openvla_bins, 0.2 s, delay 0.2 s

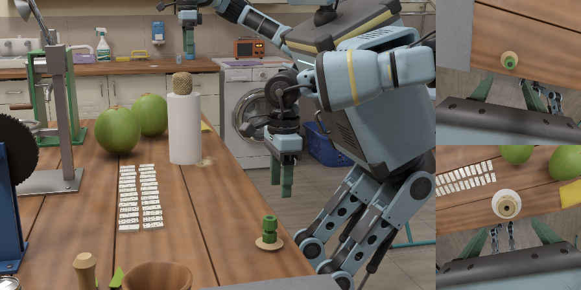R -96 -311 1515, 1 96 28, -18 -27 94, 94. L 134 86 1000, 0 96 29, -19 -28 94, 62. Camera 1292, -1 -96 -29

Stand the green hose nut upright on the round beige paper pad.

done
